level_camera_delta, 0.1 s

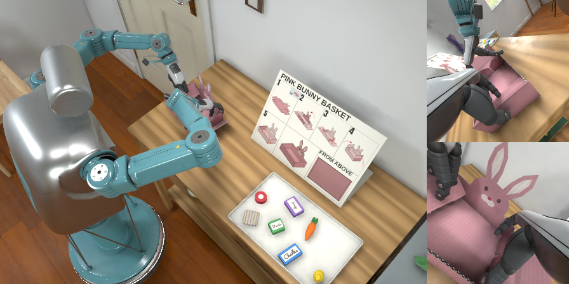R -139 1227 944, -3 100 -2, 81 4 58, 96, tips 15 -38 105, 21 80 125, 2 121 122. L -238 1221 1081, 6 99 -9, -58 11 81, 21, tips 15 -22 124, 15 -73 126, 6 -43 74. Base. Camera 1268, -7 83 56, 100 8 0

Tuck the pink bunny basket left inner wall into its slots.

R501507499501500499500t501502502i500500501m501492503 L500501501501500500497t500497500i500502500m500500500 B500500500
